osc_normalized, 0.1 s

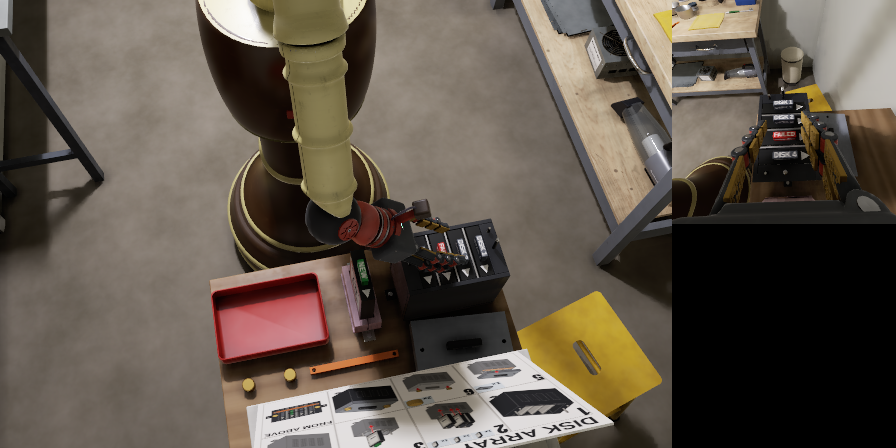R 562 213 229, -4 70 -71, 100 5 -1, 56. Base. Camera 978 -26 1260, -42 5 -90, 15 99 -2

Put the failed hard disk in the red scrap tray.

[0.004, -0.006, -0.060, 0.013, 0.000, 0.000, 0.20, 0.000, 0.000, 0.000]
